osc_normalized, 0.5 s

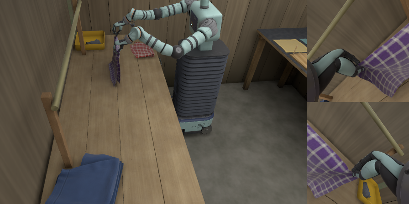R 702 -4 1069, 27 0 -96, 96 -1 27, 0, tips 9 31 104, 17 37 104, 5 44 105. L 707 277 1067, 26 -1 -96, -96 0 -26, 0, tips 17 -36 103, 17 -48 104, 4 -35 103. Base. Camera 711 1752 1893, -14 -74 -66, -99 15 4

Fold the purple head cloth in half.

[0.148, 0.001, 0.161, -0.005, -0.079, 0.001, 1.00, 0.000, 0.000, 0.000, 0.000, 0.000, 0.000, 0.000, 0.000, 0.000, 0.147, -0.002, 0.156, 0.004, -0.076, 0.011, 1.00, 0.000, 0.000, 0.000, 0.000, 0.000, 0.000, 0.000, 0.000, 0.000, 0.000, 0.000, 0.000]
